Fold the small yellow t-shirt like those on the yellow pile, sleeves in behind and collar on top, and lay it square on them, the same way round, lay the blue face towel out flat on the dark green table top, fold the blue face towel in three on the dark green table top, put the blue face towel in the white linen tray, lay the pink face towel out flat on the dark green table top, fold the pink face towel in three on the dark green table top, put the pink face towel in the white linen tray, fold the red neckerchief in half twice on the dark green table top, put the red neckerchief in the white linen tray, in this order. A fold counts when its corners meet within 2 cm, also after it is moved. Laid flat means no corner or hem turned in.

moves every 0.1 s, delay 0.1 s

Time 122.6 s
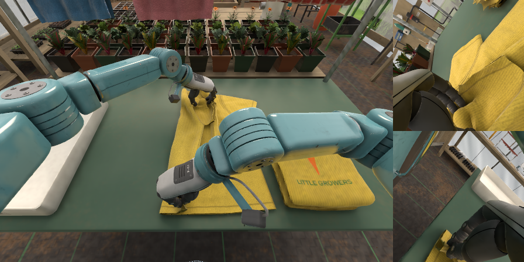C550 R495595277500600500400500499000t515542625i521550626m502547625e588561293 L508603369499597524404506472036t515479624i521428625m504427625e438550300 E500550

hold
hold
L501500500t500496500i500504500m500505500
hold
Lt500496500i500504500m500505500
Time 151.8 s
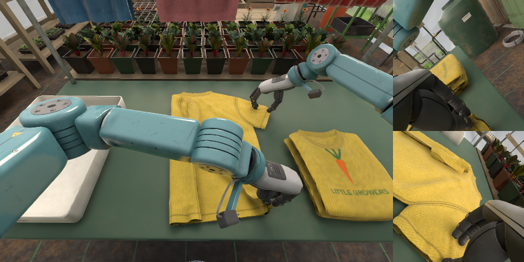C550 R564606364500600500409500542032t515523624i521570625m504570625e603552288 L545595278516599495401516495000t516462625i521448626m505454625e443558298 E500550

Rm500501500
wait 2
R500504500i500500501
R500503500m499501501
Rt501501501
Ri500501500
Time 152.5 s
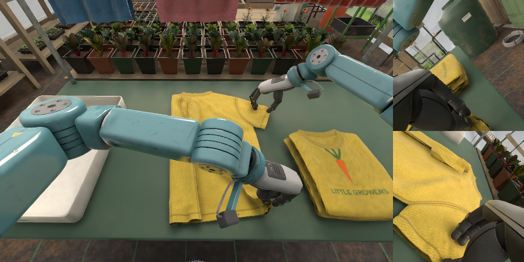C550 R564606364500600500409500542032t515523624i521569626m504570625e603553288 L545595278516599495401516495000t516462625i521448626m505454625e443558298 E500550

Rm500501500
Ri500502500
Rt501501500m500501500
Rt500506499i500497500m500498500
R500504500t500508499i500494500m500495500
R499504500
R498504500i500494500m500495500
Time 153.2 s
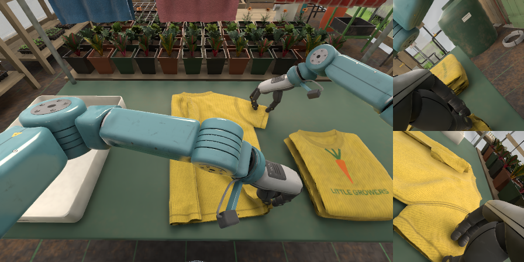C550 R564606364500600500409500542024t515528624i521567626m504567625e603553288 L545595278516599495401516495000t516462625i521448626m505454625e443558298 E500550

R498504501t500504500i500494500m500495500
Ri500494500m500495500
R499504500t500503500i500494500m500495500
R499504500t500504500i500493499m500495500
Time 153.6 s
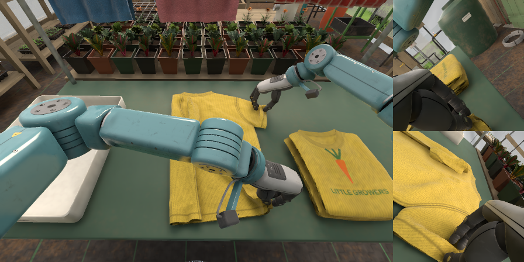C550 R563606365500600500409500542014t515532624i521561626m504561625e602553288 L545595278516599495401516495000t516462625i521448626m505454625e443558298 E500550

R498504501t500504500i500493499m500495500
R498504501t500504500i500494500m500495500
R498504501t500505500i500495500m500495500
R498504500t500505500i500494500m500495500
